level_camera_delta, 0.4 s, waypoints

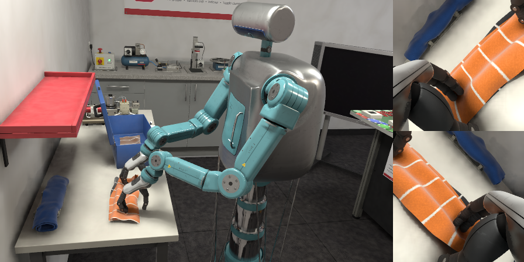R -208 747 1240, 6 100 2, -97 7 -23, 51, tips 15 14 124, 21 80 126, 4 80 125. L -180 747 1066, 7 100 1, 99 -7 13, 51, tips 15 -14 124, 21 -80 125, 5 -80 125. Base. Camera 768, 2 37 93, 100 -6 0

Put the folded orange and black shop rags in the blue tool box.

R509504502500500499499t500500500i500498499m499498500 L510504501500500499499t500500500i499502500m499501500 B500500500
